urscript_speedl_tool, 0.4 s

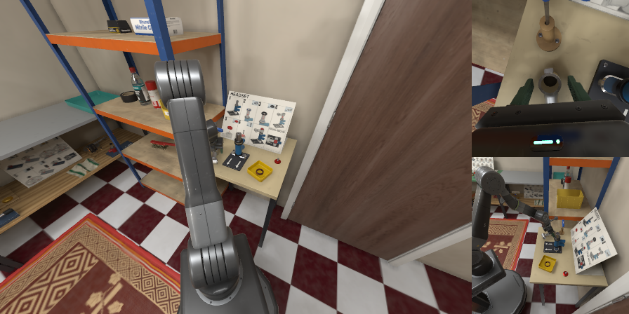R -124 598 716, 1 92 39, 100 0 -4, 66. Base. Camera 624, 0 67 74, 100 0 0

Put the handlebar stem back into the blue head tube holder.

speedl(in_tool([-0.001, -0.001, 0.001, 0.00, 0.00, 0.00]), a=5)
rq_move(194)
set_base([0.000, 0.000, 0.000])
